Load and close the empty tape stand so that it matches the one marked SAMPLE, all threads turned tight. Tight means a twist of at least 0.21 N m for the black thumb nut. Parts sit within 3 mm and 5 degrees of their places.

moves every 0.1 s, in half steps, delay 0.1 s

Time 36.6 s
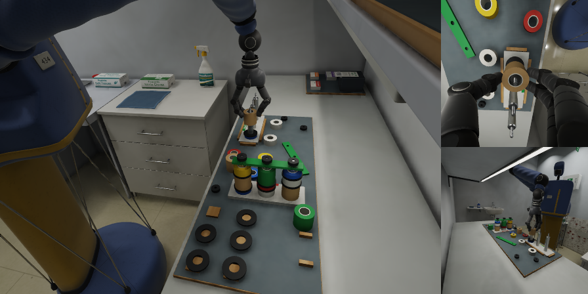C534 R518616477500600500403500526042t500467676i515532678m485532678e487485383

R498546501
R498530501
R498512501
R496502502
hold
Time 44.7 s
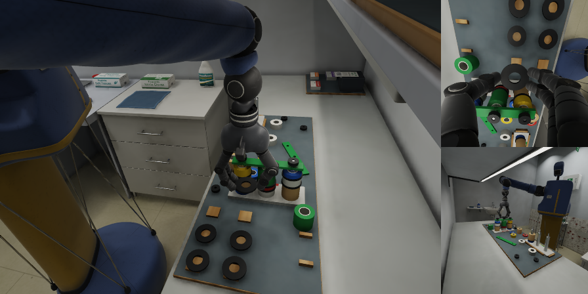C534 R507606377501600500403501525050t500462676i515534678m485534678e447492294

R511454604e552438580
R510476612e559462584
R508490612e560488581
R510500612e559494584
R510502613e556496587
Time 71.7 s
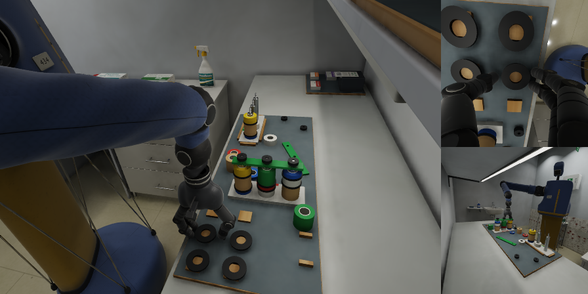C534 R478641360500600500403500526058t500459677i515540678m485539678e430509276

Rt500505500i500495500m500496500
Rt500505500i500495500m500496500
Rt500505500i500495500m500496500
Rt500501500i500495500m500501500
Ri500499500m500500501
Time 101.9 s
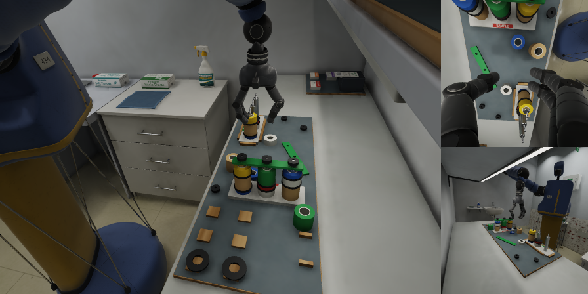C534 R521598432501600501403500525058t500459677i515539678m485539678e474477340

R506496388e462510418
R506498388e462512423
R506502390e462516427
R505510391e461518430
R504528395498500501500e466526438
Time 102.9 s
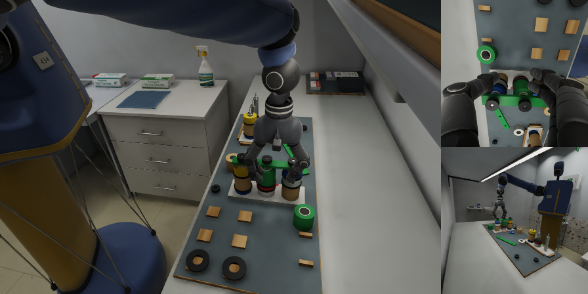C534 R527615374500600501403500525058t500459677i515539678m485539678e456490303

R561542460e521550508
R567522477e529546520
R556514493e526528524
R538514501
R516506502
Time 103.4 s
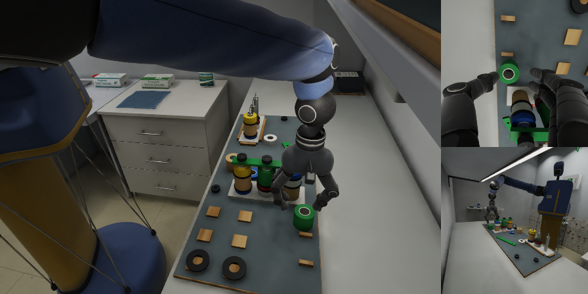C534 R541624366499600501403499525058t500459677i515539678m485539678e460497306

R503500501
hold
hold
hold
hold
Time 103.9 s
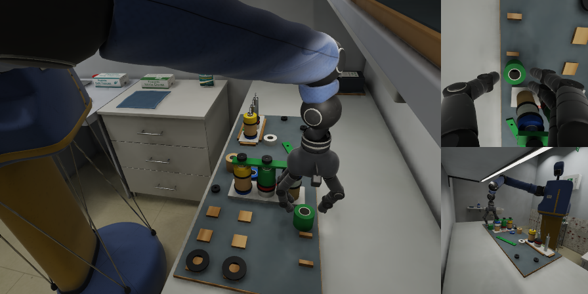C534 R544626366500600500403500525058t500459677i515539678m485539678e462498308

R499496503
hold
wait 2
R499514503
R499532503
R499536503
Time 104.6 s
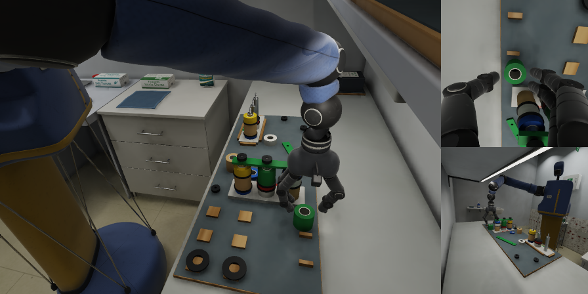C534 R544628366500600500403500525058t500459677i515539678m485539678e463500309

R499526503
R497512503
R496500502
hold
hold
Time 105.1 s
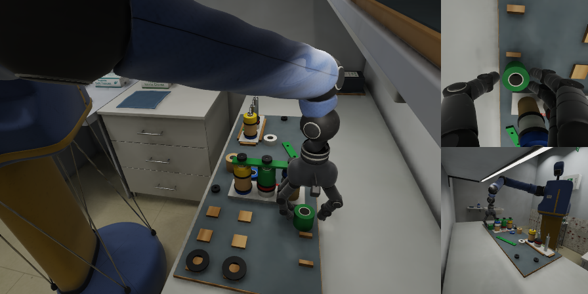C534 R544633366500600500403500526058t500459677i515539678m485539678e463502309

Rt500505500i500496500m500496500
Ri500495500m500495500
Rt500505500i500495500
Rt500506500i500495500m500495500
Rt500506500i500495500m500495500
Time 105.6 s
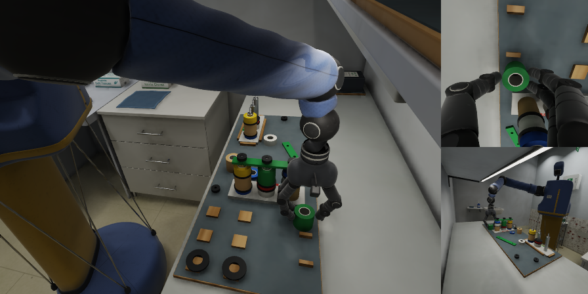C534 R544633366500600500403500525049t500463677i515535678m485535678e463502309

Rt500506500i500495500m500495500
Rt500503499i500498500m500499500
Rt500507498i500495499m500496499
Rt500512496i500491497m500492498
Rt500512496i500490497m500491497
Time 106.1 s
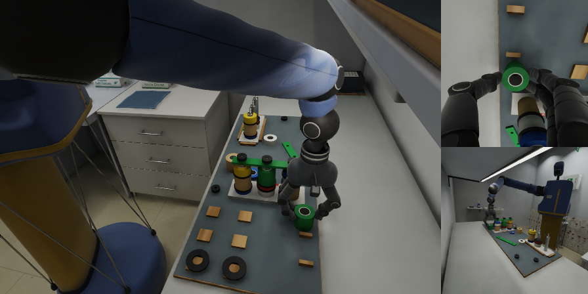C534 R544633366500600500403500525043t500467677i515533679m485533678e463502309

R497494503t500513496i500489497m500490497
R488478507m500490498
R475458513
R452444525m500491498e482474484
R430438535e478472479
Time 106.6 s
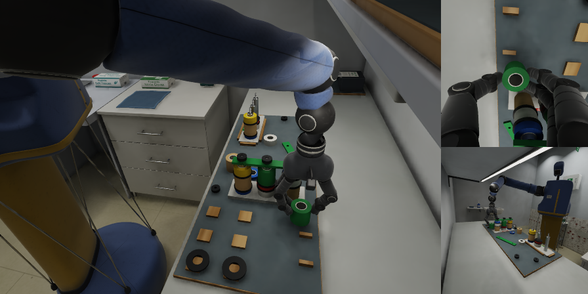C534 R541628368501600500403500525042t500468676i515532678m485532678e462501307

R425428539e475470478
R434418538e478468484
R457406536e485462496
R482394538e496456511
R497394552e508454529
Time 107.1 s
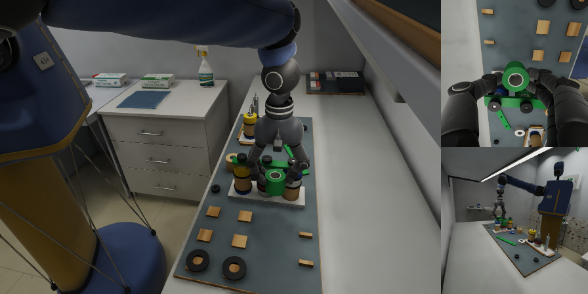C534 R526604378501600500403501525042t500468676i515532678m485532678e454488302

R503406566e517448545
R501434587e529440566
R498460606e539450579
R495484613e544474581
R496494615e545492578
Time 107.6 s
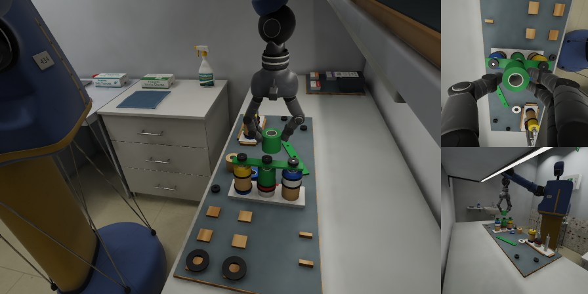C534 R526590402500600500403500525042t500468676i515532678m485532678e462474320

R495498613e545498578
R493498614e544500581
R492496617e541502583
R492498617e538502586
R492498615e536504587
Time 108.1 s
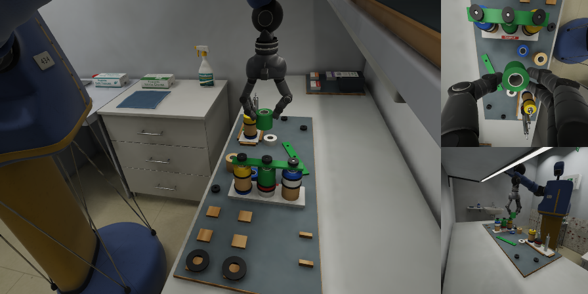C534 R525590432500600500403500525042t500468676i515532678m485532678e473473343

R493496614e532504588
R493498614e529506592
R494498616e528510593
R492498617e524510594
R492498615e520512596
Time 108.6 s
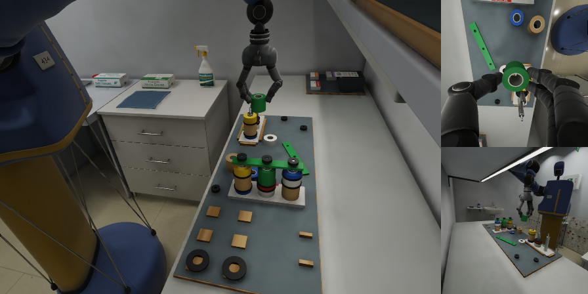C534 R524590463500600500403500525042t500468676i515532678m485532678e481473369

R493498614e517512598
R494498610e512512597
R493500599e508512588
R495506583e506516574
R496516556
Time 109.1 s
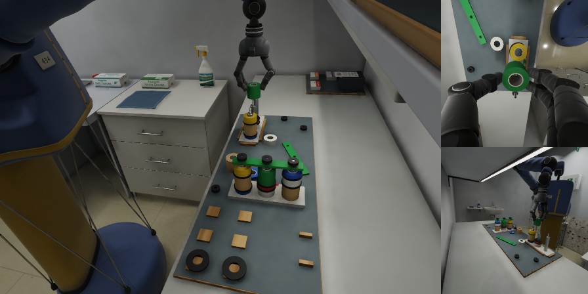C534 R523591488500600500403500525042t500468676i515532678m485532678e483475390

R498524531
R499516512
R497504503
hold
hold
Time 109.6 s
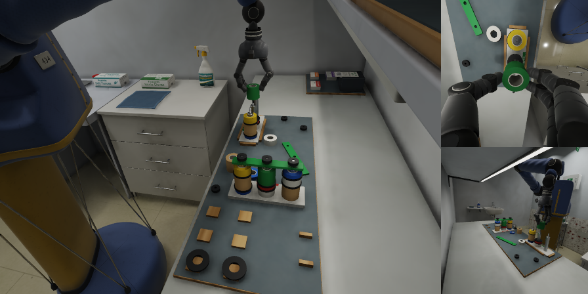C534 R523595494500600500403500525042t500468676i515532678m485532678e485478398

hold
hold
R497498499
hold
hold
hold
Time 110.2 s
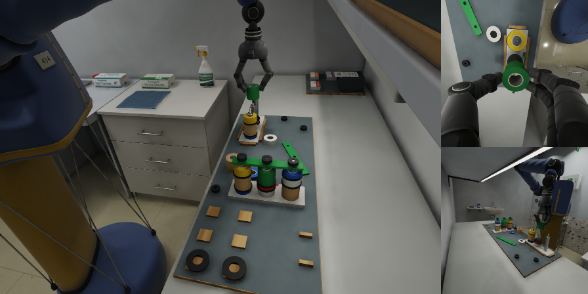C534 R523595494500600500403500525042t500468676i515532678m485532678e485478397

R497518503
R499540503
R499546503
R499540503
R496542502
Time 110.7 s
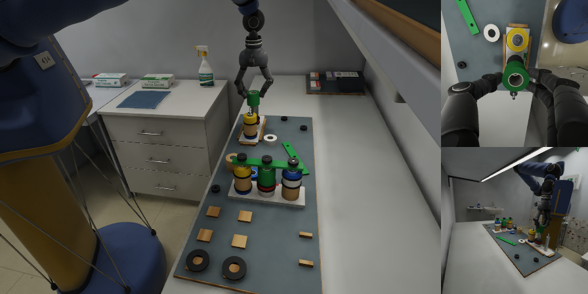C534 R523603494500600500403500525042t500468676i515532678m485532678e486482398

R496550502
R498548501e508532508
R498544501e506528508
R498532501
R496522502
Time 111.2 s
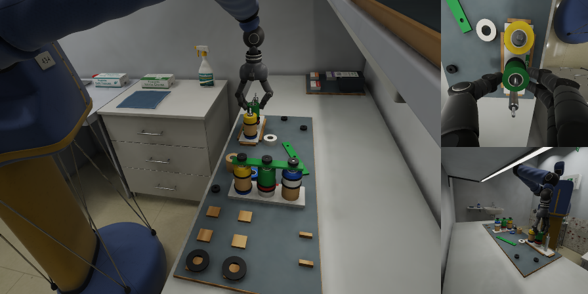C534 R523616494500600500403500525042t500468676i515532678m485532678e488491400

R496510502
hold
hold
Rt500509498i500492498m500493498
Rt500503499i500497499m500497499
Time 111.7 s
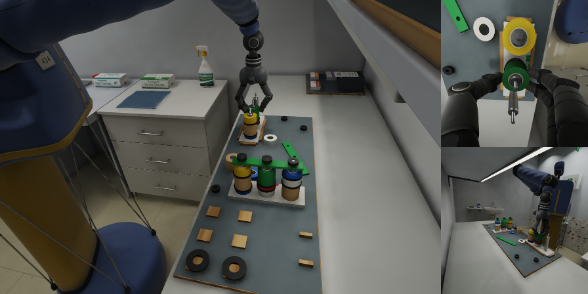C534 R523618494500600500403500525042t500468676i515532678m485532678e488492400

Rt500499500i500501500m500501500
Rt500498500i500502500m500502500
Rt500497500i500503500m500504500
Rt500496500i500504500m500504500
Rt500494500i500506500m500506500
Ri500504500m500504500
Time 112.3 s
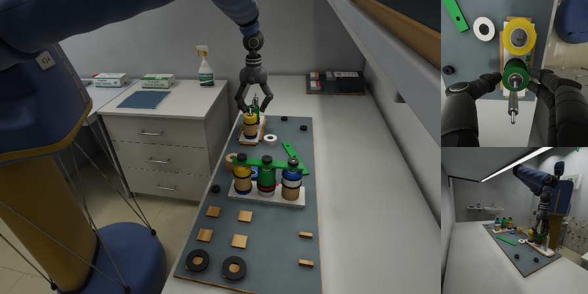C534 R523618494500600500403500525053t500462677i515537678m485537678e488492400

hold
Rt500499500
R498496501
hold
R498492501
R496478495
R491462484
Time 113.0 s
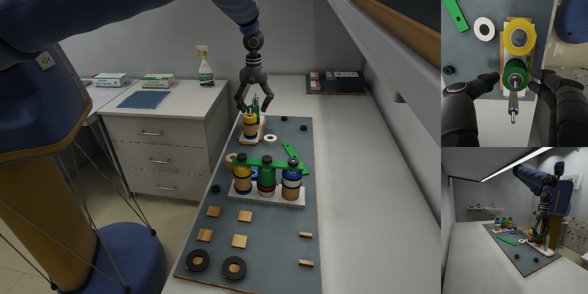C534 R523617494500600500403500525058t500459676i515539678m485539678e488491399

R482454458
R473458433
R466472417e492476416
R462488409
R462498408
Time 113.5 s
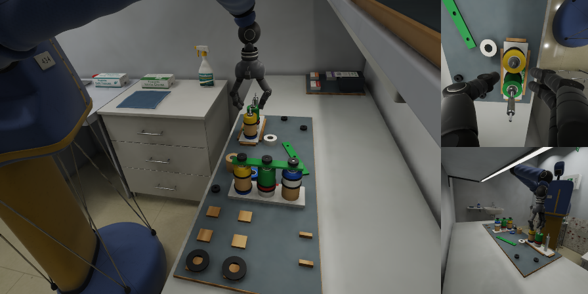C534 R517608478501600501403501525058t500459676i515539678m485539678e486484379

R463506405
R463508405e486502412
R462508408e482500414
R462510408e479506413
R462516408e478514411
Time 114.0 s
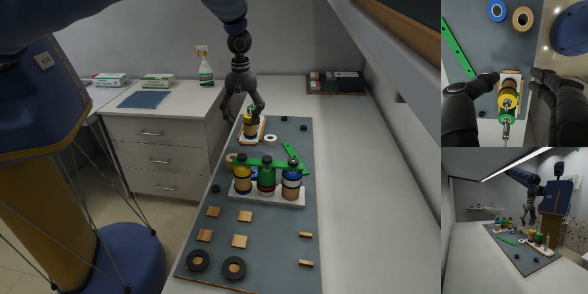C534 R507610453501600501403500525058t500459676i515539678m485539678e481484354

R464524413e479520417
R467532420e480526426
R474542435e485530441
R480544454e492528462
R487540475
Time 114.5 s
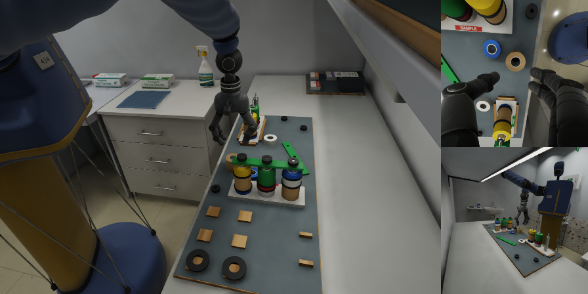C534 R500618433500600501403500525058t500459676i515539678m485539678e477488338

R493532488
R497518497
hold
R496496502
R496496502
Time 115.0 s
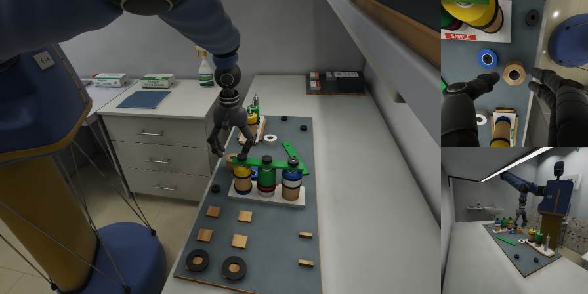C534 R498626429500600500403500525058t500459676i515539678m485539678e477492335

hold
R502502504
R503510507
R501520506
R500526504
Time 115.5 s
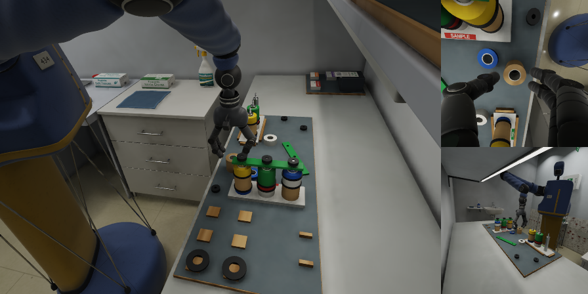C534 R499627430500600500403500525058t500459676i515539678m485539678e477494336

R499526503
R498522501
hold
R496502502
hold
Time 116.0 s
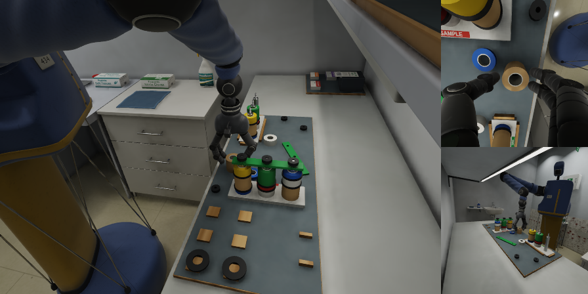C534 R499633430500600500403500526058t500459676i515539678m485539678e478498337

hold
Rt500504500i500496500m500496500
Rt500505500i500495500
Rt500505500i500495500m500495500
Rt500505500i500495500m500496500
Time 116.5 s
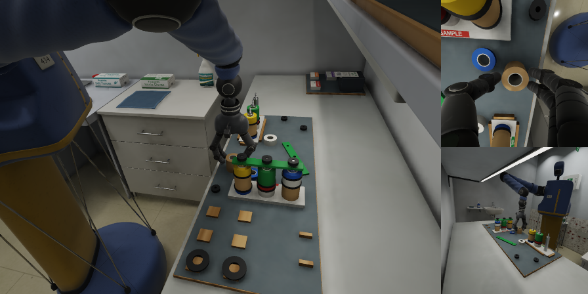C534 R499633430500600500403500525051t500463677i515536678m485536678e479498337

Rt500505500i500495500m500496500
Rt500500501i500499500m500496500
Rt500499500m500496500
Rt500502499i500499499m500501500
Rt500508498i500495499m500498500
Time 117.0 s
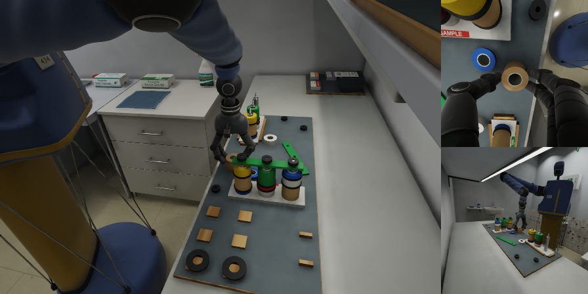C534 R499633430500600500403500525046t500464677i515534678m485532678e478498337

Rt500512497i500492498m500495499
R498494501t500513497i500490498m500491498
R498476501
R499452503i500489498e491472495
R500422511e488452497
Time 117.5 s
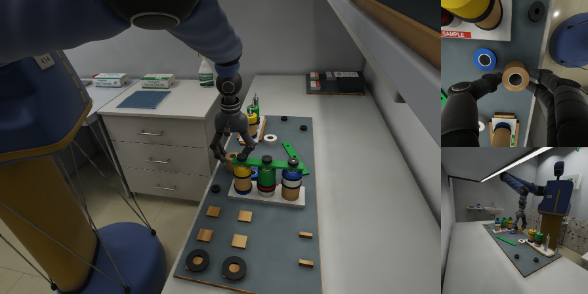C534 R499629430500600500403500525043t500467676i515533678m485532678e478495336

R504402520e487444506
R510398537e494446522
R518406556e502450539
R524420575e510456563
R528436588
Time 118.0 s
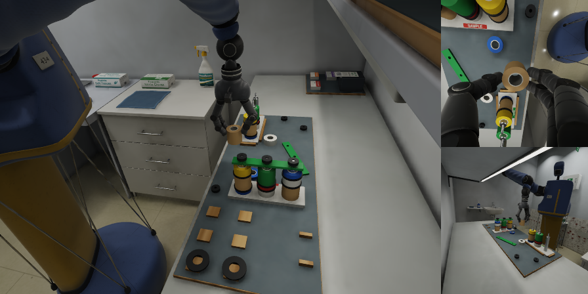C534 R503605441500600500403500525043t500467676i515533678m485532678e477480344

R532448597
R533460599
R532466604e519488599
R532468604e516488600
R533468606e514494601
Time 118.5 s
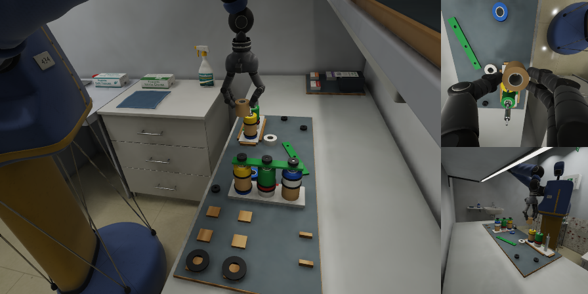C534 R512594468499600500403500525043t500467676i515533678m485532678e482474370

R532470604e511498600
R532472604e506498602
R532474604e502500604
R531478605e493488612
R532486602e486482618
